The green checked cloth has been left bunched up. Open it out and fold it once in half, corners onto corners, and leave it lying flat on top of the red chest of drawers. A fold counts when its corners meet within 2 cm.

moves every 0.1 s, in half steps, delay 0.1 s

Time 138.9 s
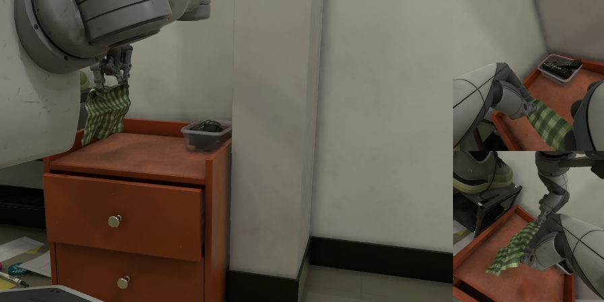C514 R419547596497600501517500598000t517541635i518554635m507548568r489547560e479492509 L427547627515598486431500428000t517458634i518444636m507452568r489454560e330503564

Rt505541478 Lt505461479
Rt505541478 Lt505461479
Rt505541478 Lt505461479
Rt505541478 Lt505461479
Rt505541478 Lt505461479
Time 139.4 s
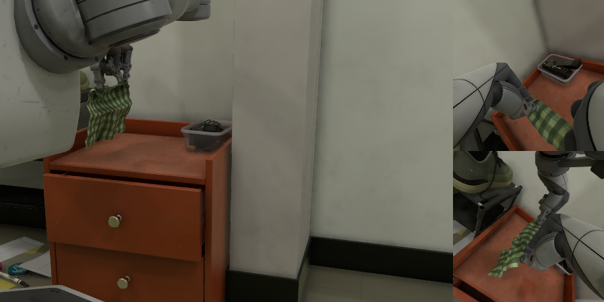C514 R419547596497600501518500598000t517541634i519554635m507548568r489547560e479492509 L427547627515598486431500428000t517458634i518444636m507452568r489454560e330503564

Rt505541478 Lt505461479
Rt505541478 Lt505461479
Rt505541478 Lt505461479
Rt505541478 Lt505461479
Rt505541478 Lt505461479
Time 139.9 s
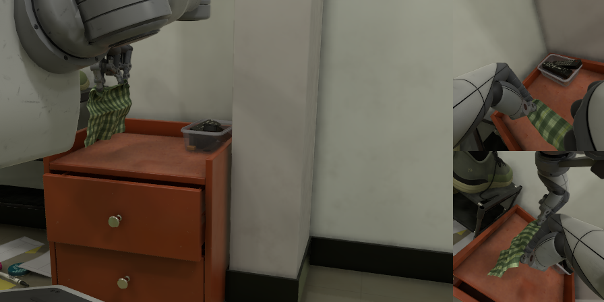C514 R419547596497600501518500598000t517541635i519554635m507548568r489547560e479492509 L427547627515598486431500428000t517458634i518444636m507452568r489454560e330503564

Rt505541478 Lt505461479i509542474
Rt505541478 Lt505461479
Rt505541478 Lt505461479
Rt505541478 Lt505461479
Rt505541478 Lt505461479
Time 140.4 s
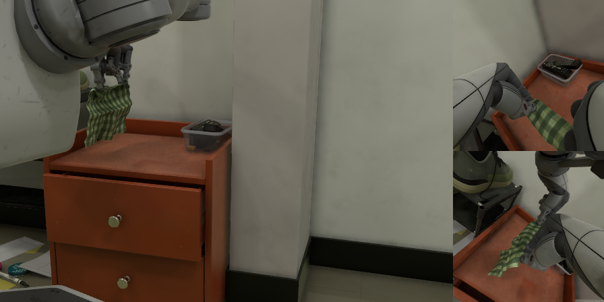C514 R419547596497600501518500598000t517541635i519554635m507548568r489547560e479492509 L427547627515598486431500428000t517458634i518444636m507452568r489454560e330503564

Rt505541478 Lt505461479
Rt505541478 Lt505461479
Rt505541478 Lt505461479
Rt505541478 Lt505461479
Rt505541478 Lt505461479
Rt505541478 Lt505461479
Rt505541478 Lt505461479
Rt505541478 Lt505461479
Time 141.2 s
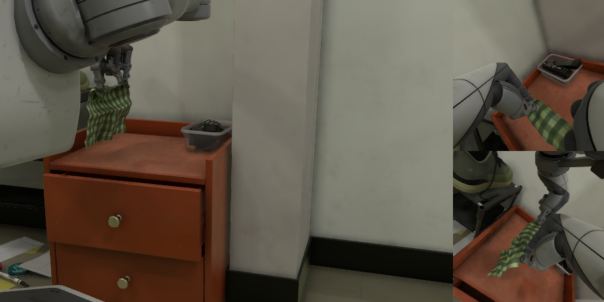C514 R419547596497600501518500598000t517541635i519554635m507548568r489547560e479492509 L427547627515598486431500428000t517458634i518444636m507452568r489454560e330503564

Rt505541478 Lt505461479
Rt505541478 Lt505461479
Rt505541478 Lt505461479
Rt505541478 Lt505461479
Rt505541478 Lt505461479
Rt505541478 Lt505461479
Rt505541478 Lt505461479
Rt505541478 Lt505461479
Rt505541478 Lt505461479
Rt505541478 Lt505461479
Rt505541478 Lt505461479
Rt505541478 Lt505461479
Rt505541478 Lt505461479
Rt505541478 Lt505461479
Rt505541478 Lt505461479
Rt505541478 Lt505461479
Rt505541478 Lt505461479
Rt505541478 Lt505461479
Rt505541478 Lt505461479
Rt505541478 Lt505461479
Rt505541478 Lt505461479
Rt505541478 Lt505461479
Rt505541478 Lt505461479
Rt505541478 Lt505461479
Rt505541478 Lt505461479
Rt505541478 Lt505461479
Rt505541478 Lt505461479
Rt505541478 Lt505461479
Rt505541478 Lt505461479
Rt505541478 Lt505461479
Rt505541478 Lt505461479
Rt505541478 Lt505461479
Rt505541478 Lt505461479
Rt505541478 Lt505461479
Rt505541478 Lt505461479
Rt505541478 Lt505461479
Rt505541478 Lt505461479
Rt505541478 Lt505461479
Rt505541478 Lt505461479
Rt505541478 Lt505461479
Rt505541478 Lt505461479
R499498498t505541478 Lt505461479
R496500498t505541478e492496499 L497498500t505461479
